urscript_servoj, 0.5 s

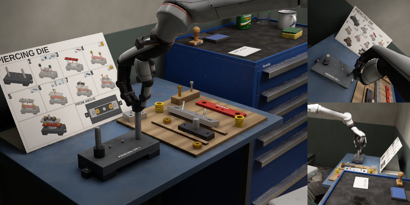R joints -48 3 99 -42 57 31, 499 396 167, 0 -1 -100, 97 24 -1, 19, tips 21 47 176, 33 86 177, 8 89 178, -15 61 79, -31 60 72. Torso joints 358. Base. Camera -554 966 645, 80 -47 -38, -51 -86 -1
servoj([-0.8299, 0.0517, 1.7359, -0.7291, 1.0005, 0.5400])
rq_move(219)
set_thumb([0.021, 0.047, 0.176])
set_index([0.033, 0.086, 0.177])
set_middle([0.008, 0.089, 0.178])
set_ring([-0.015, 0.061, 0.079])
set_little([-0.031, 0.060, 0.072])
set_torso([0.358])
set_base([0.000, 0.000, 0.0000])

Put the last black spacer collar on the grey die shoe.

servoj([-0.8328, 0.0552, 1.7581, -0.7334, 0.9752, 0.5658])
rq_move(246)
set_thumb([0.021, 0.061, 0.172])
set_index([0.032, 0.081, 0.175])
set_middle([0.008, 0.080, 0.174])
set_little([-0.031, 0.060, 0.073])
